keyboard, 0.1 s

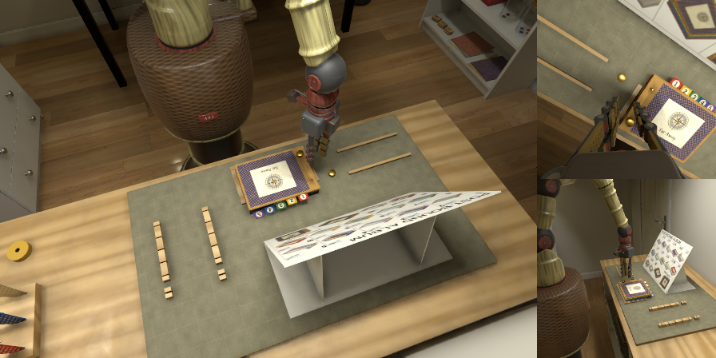R 97 754 537, 0 100 -1, -61 0 -80, 28. Base. Camera 831, -3 85 52, 100 4 0

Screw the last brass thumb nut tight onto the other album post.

> d9 f1 s6 q10
